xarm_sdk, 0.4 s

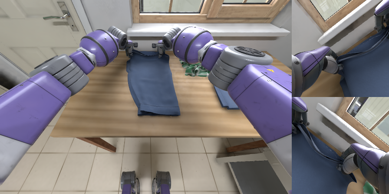R 790 -95 842, 19 1 -98, 98 7 19, 0, tips 18 43 122, 23 59 126, 5 56 125, -12 51 122. L 791 100 842, 18 -3 -98, -98 7 -18, 0, tips 21 -55 120, 21 -70 125, 4 -43 123, -13 -54 122. Base. Head 0 54. Camera 182 0 1215, 58 0 -81, 0 -100 0
right.set_servo_cartesian([789.5, -95.3, 841.9, 169.0, 0.0, 94.2])
right.set_gripper_position(0)
right.move_thumb(17.8, 43.0, 122.1)
right.move_index(22.7, 58.7, 125.7)
right.move_middle(4.6, 56.3, 125.0)
right.move_ring(-12.3, 51.2, 121.6)
left.set_servo_cartesian([790.6, 99.8, 841.7, -169.7, -0.9, -94.5])
left.set_gripper_position(0)
left.move_thumb(21.4, -55.0, 119.6)
left.move_index(20.8, -69.7, 125.0)
left.move_middle(4.3, -43.0, 122.6)
left.move_ring(-12.7, -53.8, 121.8)
base.move(0.0, 0.0, 0.0)
head.move(-0.1, 54.5)

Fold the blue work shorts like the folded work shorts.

right.set_servo_cartesian([782.3, -95.3, 841.7, 169.0, 0.0, 94.2])
right.move_thumb(18.0, 64.8, 111.5)
right.move_index(20.1, 40.8, 118.4)
right.move_middle(4.8, 48.2, 121.1)
right.move_ring(-12.3, 51.1, 121.6)
left.set_servo_cartesian([783.0, 99.7, 842.2, -169.6, -1.0, -94.5])
left.move_thumb(18.3, -70.0, 110.7)
left.move_index(19.9, -54.8, 120.7)
left.move_middle(4.6, -40.0, 121.2)
base.move(5.1, 0.0, 0.0)
head.move(-0.1, 54.3)
